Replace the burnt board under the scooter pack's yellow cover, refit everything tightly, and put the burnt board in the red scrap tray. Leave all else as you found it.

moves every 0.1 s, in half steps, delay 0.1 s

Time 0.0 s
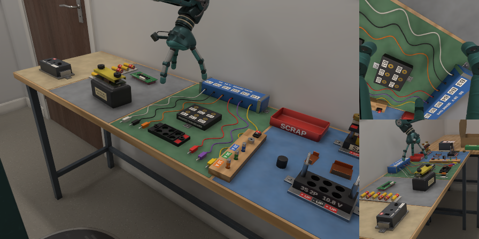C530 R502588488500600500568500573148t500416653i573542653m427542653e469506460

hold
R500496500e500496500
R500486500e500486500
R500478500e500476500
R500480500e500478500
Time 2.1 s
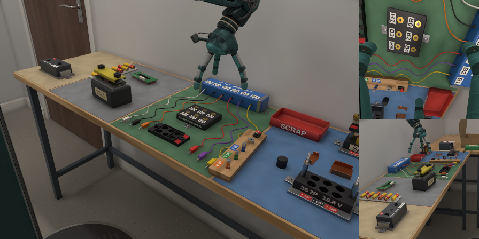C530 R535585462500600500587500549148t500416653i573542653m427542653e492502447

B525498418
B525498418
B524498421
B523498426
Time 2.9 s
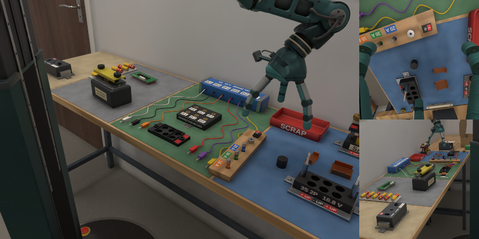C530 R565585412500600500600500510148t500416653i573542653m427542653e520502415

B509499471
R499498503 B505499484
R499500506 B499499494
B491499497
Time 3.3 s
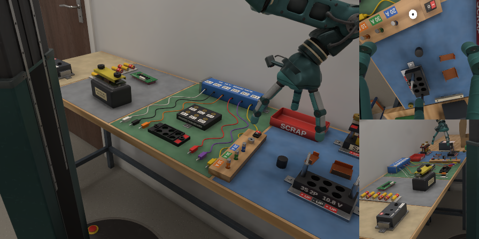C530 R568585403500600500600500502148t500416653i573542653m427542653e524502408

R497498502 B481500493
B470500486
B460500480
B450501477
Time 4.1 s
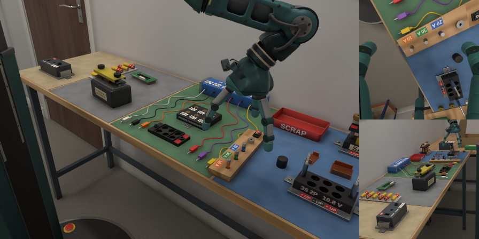C530 R534585392500600500600500494148t500416653i573542653m427542653e495502401

B428502472
B429502471
B431502472
B435502474
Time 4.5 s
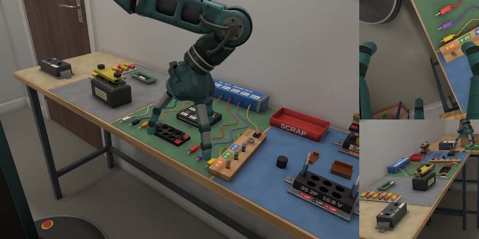C530 R502585384500600500599500486148t500416653i573542653m427542653e464502397

B441502476
B448502480
B457501484
R506502501 B466501489
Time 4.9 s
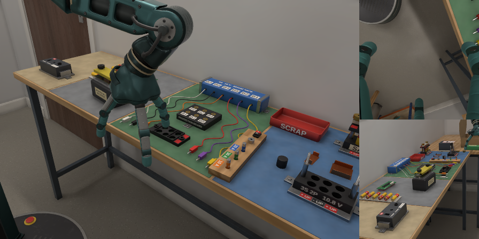C530 R476584380500600500598500479148t500416653i573542653m427542653e438503394

R506502501 B477501492
B488501496
hold
hold
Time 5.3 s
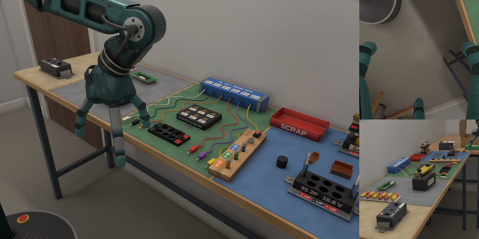C530 R467584379500600500597500477148t500416653i573542653m427542653e427502394

hold
hold
hold
hold
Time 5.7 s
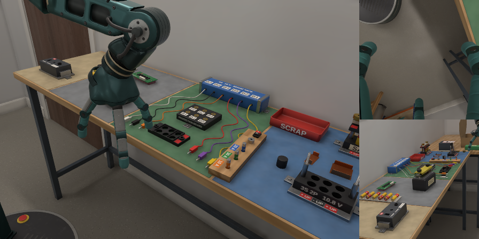C530 R468585379500600500597500477148t500416653i573542653m427542653e427502395

hold
hold
R506502506 B500500500
R525502536496508493500t500506500i495497500m505497500
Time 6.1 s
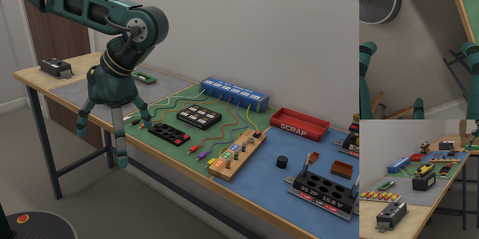C530 R468585379500600500597500477148t500416653i573542653m427542653e427502395

R542500570491514487500t500512500i490494500m510494500
R546500594491518487500t500511500i490494500m510494500
R544496601491518487500t500509500i491495500m509495500
R536494604494518487500t500506500i491495500m509495500
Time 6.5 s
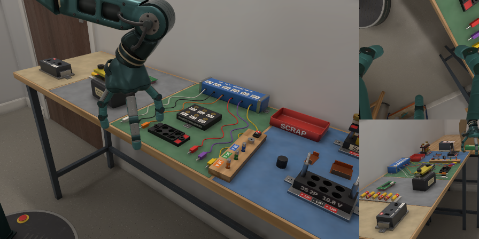C530 R476585393507600494594491468128t500427653i562536653m437536653e427505402

R526496603497518488500t500505500i491495500m509495500
R519494603501518490500t500505500i491495500m509495500
R513492605502518492500t500507500i491495500m509495500
R504490606503518493500t500508500i491495500m510495500
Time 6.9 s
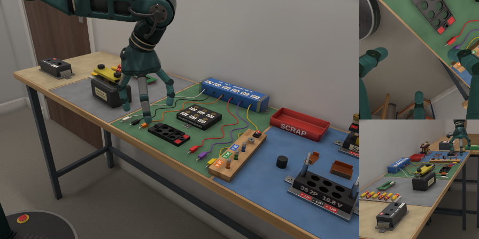C530 R482583415514599490589483457107t500435653i552530653m448530653e425510414

R497490606503518493500t500508500i490494500m510494500
R489488606505516497500t500508500i490494500m510494500
R481488604506516498500t500508500i490494500m510494500
R474488602506516501500t500508500i490494500m510494500
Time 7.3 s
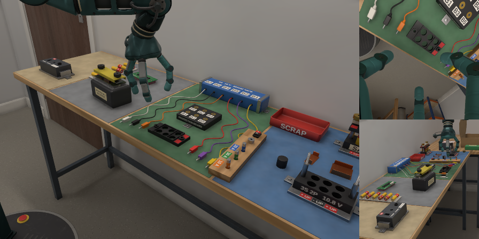C530 R480581437516598490582482446083t500445653i541524653m459523653e421514423

R466488600507516503500t500509500i489494500m511494500
R462486598507514503500t500512500i489494500m511494500
R456486595508512504500t500512500i495497500m505497500
R449484592509512506500t500513500i495497500m505497500
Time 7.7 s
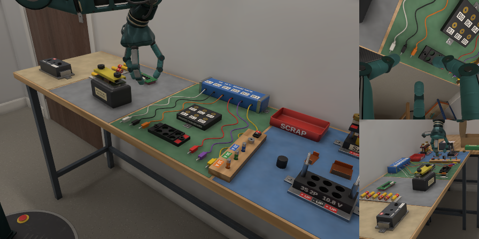C530 R473579457513599492576485436056t500457653i529517653m472516653e416517432

R444484588508512509500t500512500
R439484585507510510500t500512496i483490493m517490493
R437482581508510512500t500502499i498499499m501499499
R432482577508508512500t500501500
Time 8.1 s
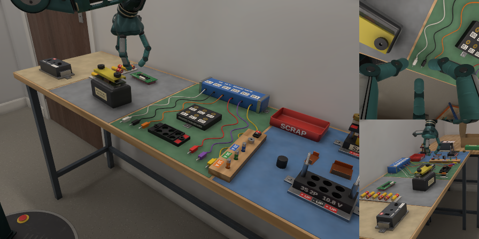C530 R461575475507600496571492430031t500472651i519511650m481511650e410520438

R433482569506508513500i507504503m493504503
R454488543
R482494517502502503500
hold
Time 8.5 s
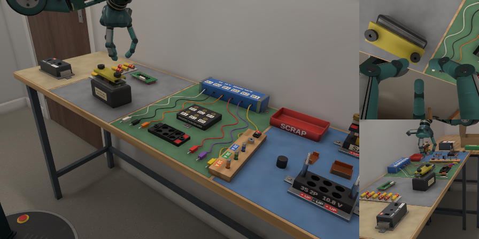C530 R450572487500600499568499427040t500472652i524514652m476514652e405523442

hold
hold
hold
R503500501 B499500499
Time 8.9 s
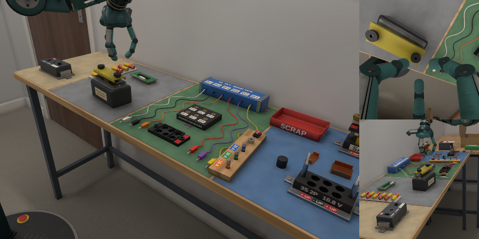C530 R450572487500600500568500427040t500472652i524514653m476514653e405523442

R507500500 B496500498
R513500498500498500500 B493500496
R516498499 B489500495
R517498500 B488500494
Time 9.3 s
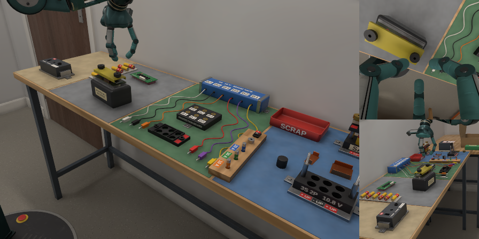C530 R451572487500600500568500427040t500472652i524514653m476514653e405522442

R514500500 B488500494
R513500501500498500500 B491500495
R509500503 B494500496
R503500505500498500500
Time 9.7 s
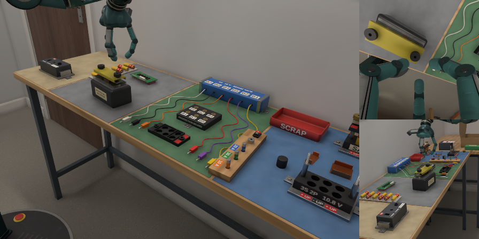C530 R450572486500600500568500426040t500472652i524514653m476514653e404519443

R501500504
R498502504500498500500
R498500504
hold
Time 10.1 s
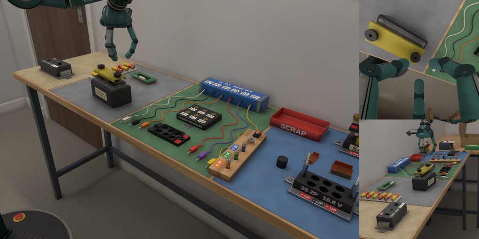C530 R450572487500600500568500427040t500472652i524514653m476514653e403519444

hold
hold
hold
R493518497498500497500i499499500m501499500
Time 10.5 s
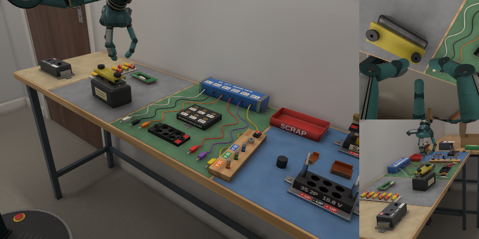C530 R450572487500600500568500427040t500472652i524514653m476514653e403519444

R486538497494498494500t500506498i492495497m508495497
R483552497494498494500t500502500i499499500m501499500
R490552499497500495500t500506498i492495497m508495497
R496548498498500497500t500498501i503502501m497502501
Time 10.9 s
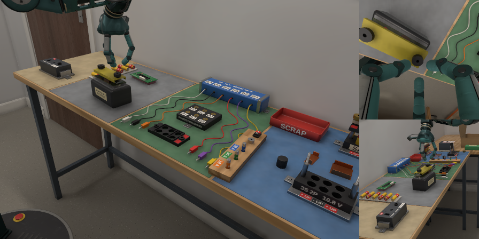C530 R448580486503600497569496427032t500475651i520512651m479512651e401521444

R499538498
R500528500
R500520500
R500512500
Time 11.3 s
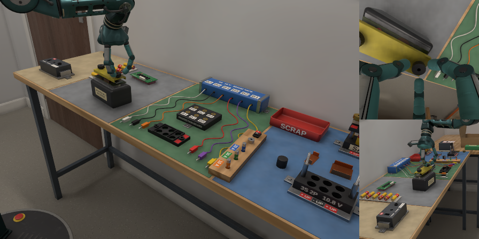C530 R447587486504600496569494428036t500474652i522513652m477513652e400521444

hold
hold
hold
Rt500505500i496498500m504498500
Rt500510500i491495500m509495500
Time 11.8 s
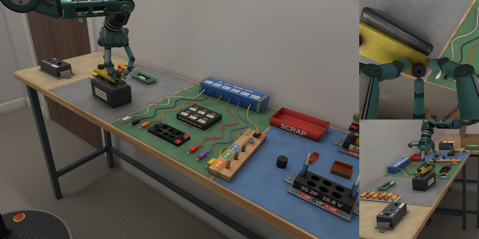C530 R447588486504600496569494428036t500474652i523513652m477513652e400521444

Rt500505498i493496497m507496497
Rt500501500i499500500m501500500
Rt500501500i500500501m500500501
Rt500511496i487493494m513493494
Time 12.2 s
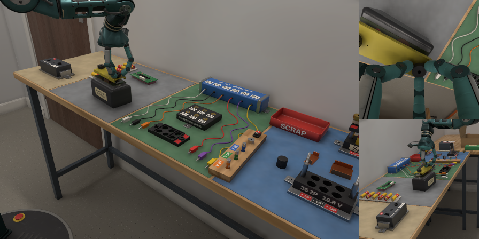C530 R447588486504600496569494428023t500479651i517510651m483510651e400521444

Rt500520490i475486485m525486485
Rt500525486i470483478m530483478
R500500500
R500504500
R502504499500484500500
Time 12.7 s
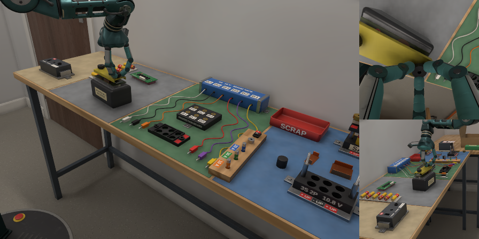C530 R447588486504600496569494428018t500483651i515509651m485509651e400521444

R502504499500454500500
R502504499500426500500
R503504501500410500500
R501502502500418500500m527485480
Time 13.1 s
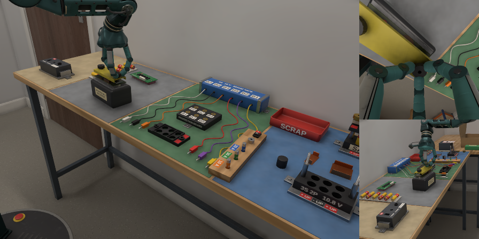C530 R447589486505600497586494449017t500483651i515509651m486508650e403518447

R501498502500446500500
R501498502500472500500
hold
hold
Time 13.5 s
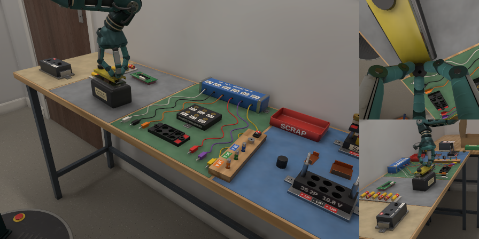C530 R447589486506600500599495487017t500483651i515509651m486508650e407512451

hold
R502498503500456500500t500518490i475485483m522488485
R501496502500410500500t500515492i479487487m519490489
R501496502499386498500t500513494i481489489m516491491
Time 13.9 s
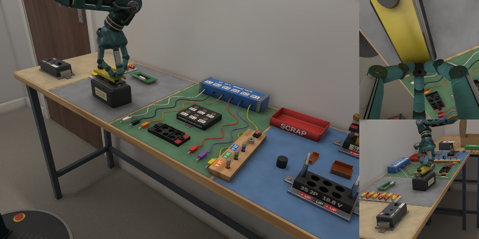C530 R447589486506600500599494490017t500483651i516509651m486508650e408511452

R501498502499384498500t500512494i483490490m514493492
R501498502499382498500t500511495i484490491m513493493
R501498502500382500500t500510495i485491492m512494494
R499498503499384498500i486491492m511494494
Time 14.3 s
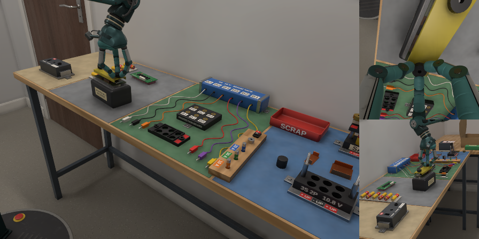C530 R448588486504600505571494570018t500482651i516509651m486508651e408506459

R499498503499384498500t500509496i487491493m511495495
R499498503499384498500i487492493m511495495
R498498501499384498500i487492493m510495495
R498498501499384498500i487492493m510495495
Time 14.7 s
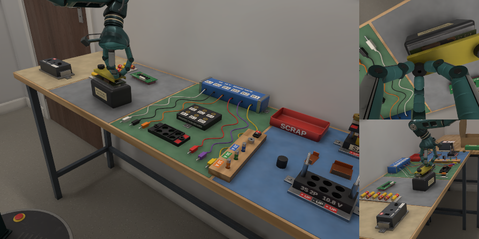C530 R448588486499600507498493600019t500482651i516509652m485508651e399515458

R498498501499382498500
R498498501499382498500
R498498501501384497500
R497498499501384497500t500509496i488492493m510496495
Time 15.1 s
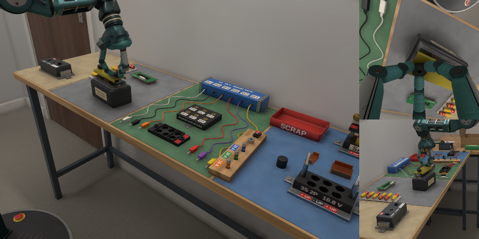C530 R448588487495600504426494567019t500482651i516509652m485508651e389525451

R499498498502384499500i488492493m510496495
R499498498502384499500i488492493m510496495
R499498498502390499500t500507497i491493495m508497496
R499498498502426496500t500502499i497498498m503499499
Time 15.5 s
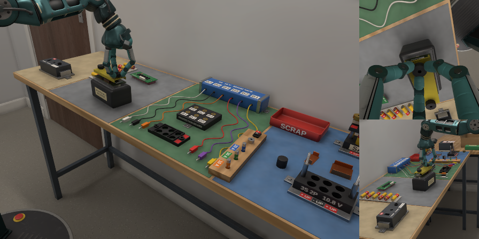C530 R448588487493600499401493493019t500482651i516509652m485508651e383531443

R501498497501472497500t500499500i501500500m499500500
R501498497500536500500t500498500
R501500497501586502500t500498500i501501500m499501500
R500500500500610500500t500498500i502501500m499501500
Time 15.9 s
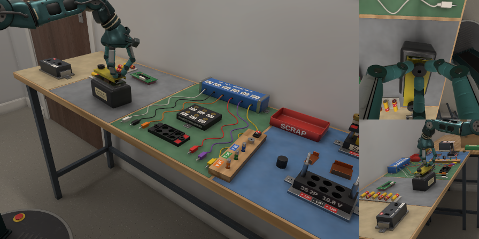C530 R447588486495600498405494470023t500480652i517510652m483510652e382531441

R500500500500616500500t500496500i504502500m495503500
R501498502500616500500t500496500i504502500m494503500
R500500500500616500500t500496500i504502500
R501498502500616500500
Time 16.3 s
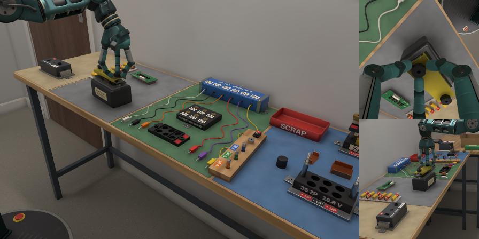C530 R447588486495600503412494547030t500476652i520512652m480512652e386527448

R500500500498616501500t500499501
R500498500498616501500i501500501
R500500500498616501500
R500500500500616500500
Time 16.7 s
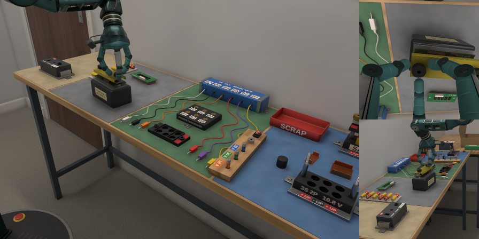C530 R447588486498600506475494597036t500474653i523513652m477513652e396518456

R502498499500616500500
R500498500500616500500
R502498499501616502500
R499500498501616502500
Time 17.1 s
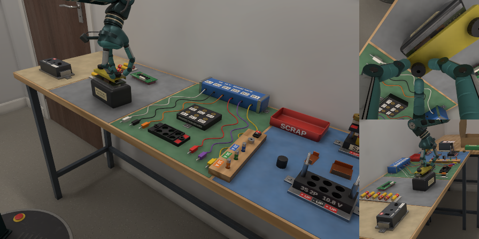C530 R448588487503600505553494584036t500474653i523513653m477513652e406507460

R501500497501618502500
R499500498500618500500
R500500500500616500500
R500500500501616502500
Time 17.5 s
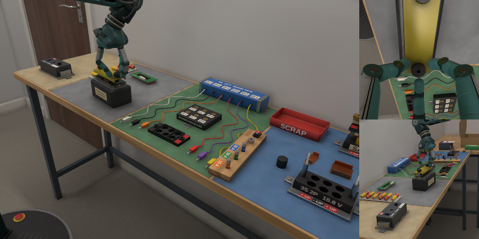C530 R448588486506600501598494518036t500474653i523513653m477513652e409508455

R500500500501616502500
R499500498501616502500
R499500498500616500500
R499500498500616500500
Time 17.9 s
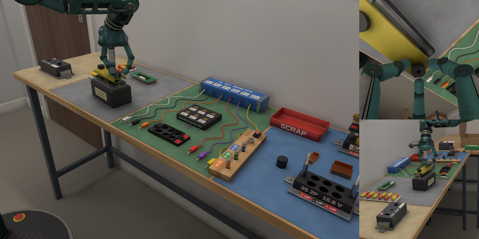C530 R448588487504600497580495440036t500474653i523513653m477513652e403519446

R498502501500616500500
R500502500500616500500
R500500500502608499500
R500500500502570499500
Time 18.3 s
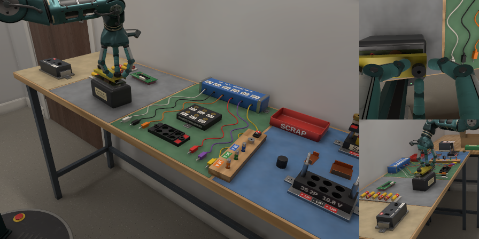C530 R448588486500600494511494401036t500474653i523513653m477513652e392528440

R498500501
R499500503500504500500
R500500500
hold
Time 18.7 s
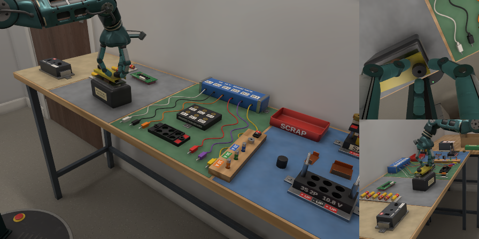C530 R448588487499600495480495402036t500474653i523513653m477513652e388530438

R499500498
R499502498
Rt500506500i495497500m504498501
Rm509495501
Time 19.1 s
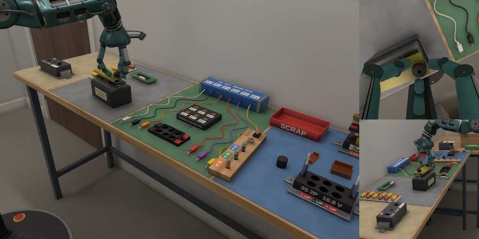C530 R447588486499600495480495402036t500474653i523513653m477513652e388530438

Rt500506499i495497499m508495500
Rt500505500i495497500
Rt500503499i497498499m503498498
Rt500505498i493496497m507496496
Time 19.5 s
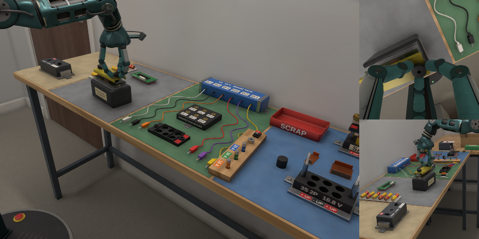C530 R447588486499600495480495402023t500481652i517510652m483510653e388530438

Rt500507496i491495495m510494494
hold
R500498500500476500500
R500498500500432500500
R500498500500398500500
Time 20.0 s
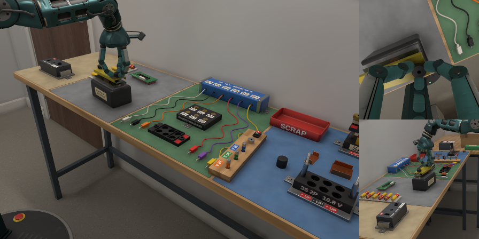C530 R447588486500600495491495401020t500482652i516509652m484509652e388530438

R500498500500386500500t500507497
R500498500500384500500t500508497i490495495m510494495
R500498500500384500500t500509496i489494494m512493494
R500498500500384500500t500510496
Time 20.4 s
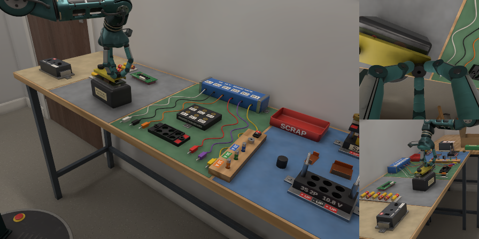C530 R447588486504600496565494424020t500482652i516509652m484509652e398523443

R500498500500386500500i489494494
R500498500500386500500
R500498500500384500500
R500498500500384500500
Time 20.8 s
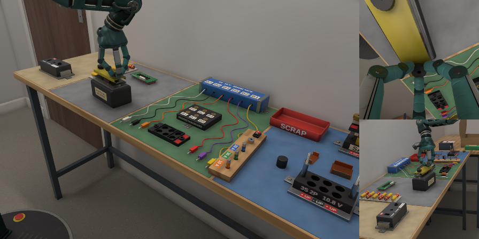C530 R447588486506600500600494495019t500482652i515509652m484509652e407513451

R500498500500384500500
R500498500500384500500
R500498500499384498500
R500498500499384498500
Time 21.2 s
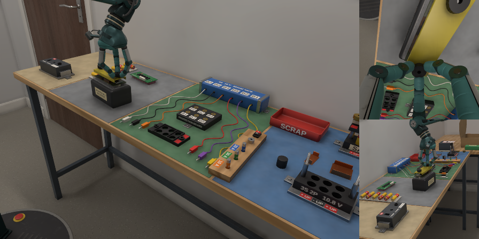C530 R448588486504600505571494570019t500482652i515509652m484509652e409505459

R500498500499384498500
R500498500500384500500
R500498500499384498500
R500498500499384498500
